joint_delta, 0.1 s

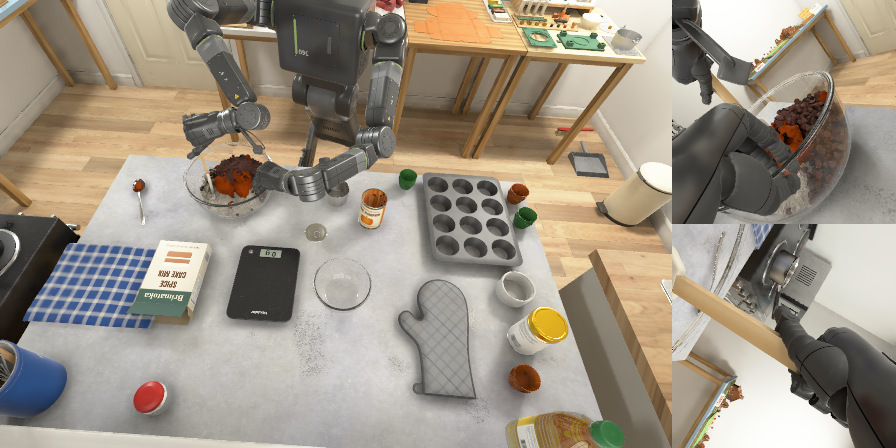R joints 112 3 -133 84 74 -112 55, 489 -215 232, -34 -90 -28, 94 -33 -10, 0, tips 63 98 76, 23 44 58, 5 45 53, -13 42 47, -28 38 45. L joints 52 12 -31 62 93 -92 -74, 496 22 103, -11 -40 -91, 24 88 -41, 0, tips 15 -38 124, 21 -53 125, 2 -49 124, -12 -48 122, -28 -50 109. Torso joints 383. Base. Camera 1067 416 865, -55 -17 -82, -35 94 4

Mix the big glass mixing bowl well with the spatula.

R494514536499522525499500t501497503i501501498m500502500r500501500l500500500 L501497501498501504499500t493469484i499513494m503509495r500500500l503504498 B500500500
